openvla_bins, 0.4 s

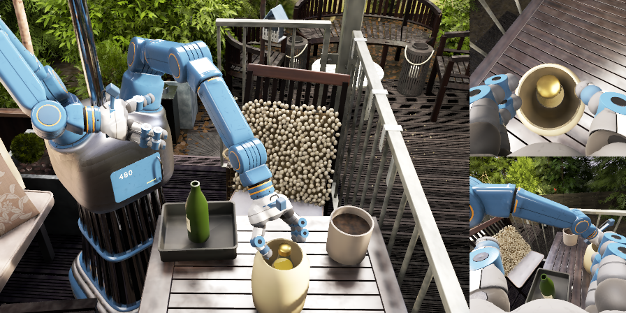R -190 -87 1041, 93 -5 37, 29 71 -64, 115, tips 0 -72 116, 15 70 117, -15 70 117. L 111 200 1068, 37 93 -3, -85 32 -41, 68, tips 0 46 116, 15 -44 118, -16 -46 117. Camera 1751, 0 -80 -60

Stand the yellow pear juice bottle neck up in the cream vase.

128 128 128 128 128 128 255 128 128 128 128 128 128 128 128 128 113 75 119 128 128 128 149 128 128 128 128 128 128 128 130 128
